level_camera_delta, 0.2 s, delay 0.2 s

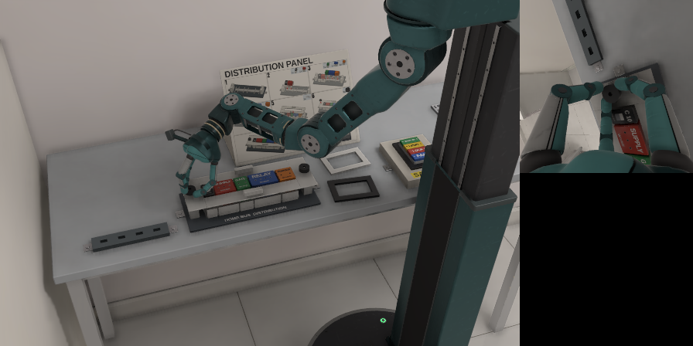R -206 1073 1230, -36 85 -38, 53 52 67, 23, tips 0 -14 149, 20 12 151, -19 11 151. Base. Camera 1159, -1 64 77, 100 2 0

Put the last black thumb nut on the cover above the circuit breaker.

R497502501500553501485t500500500i492495497m509495496 B500500500
